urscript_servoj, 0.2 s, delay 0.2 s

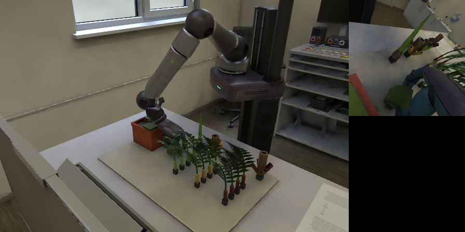R joints -43 66 -30 94 -120 -71 7, 381 203 46, 0 0 -100, -87 49 0, 51, tips 15 11 124, 24 77 125, 7 77 125, -10 41 57, -21 41 52. Torso joints 723. Base. Camera 575 1139 673, -18 -88 -45, -98 21 -1
servoj([-0.7508, 1.1501, -0.5209, 1.6443, -2.0904, -1.2442, 0.1275])
rq_move(121)
set_thumb([0.015, 0.011, 0.124])
set_index([0.024, 0.077, 0.125])
set_middle([0.007, 0.077, 0.125])
set_ring([-0.010, 0.041, 0.057])
set_little([-0.021, 0.041, 0.052])
set_torso([0.723])
set_base([0.000, 0.000, 0.0000])

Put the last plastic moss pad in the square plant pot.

servoj([-0.7388, 1.0086, -0.5943, 1.6869, -2.1690, -1.3678, 0.1990])
rq_move(160)
set_thumb([0.016, 0.023, 0.123])
set_index([0.024, 0.071, 0.125])
set_middle([0.007, 0.070, 0.124])
set_ring([-0.010, 0.043, 0.056])
set_base([0.000, 0.000, -0.0001])
